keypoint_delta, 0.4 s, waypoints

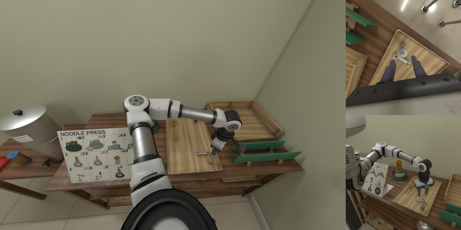R 226 549 317, -1 100 1, -65 0 -76, 42. Base. Camera 705, 0 69 73, 100 0 0

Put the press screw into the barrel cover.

R507502496500499500500499500 B500500500
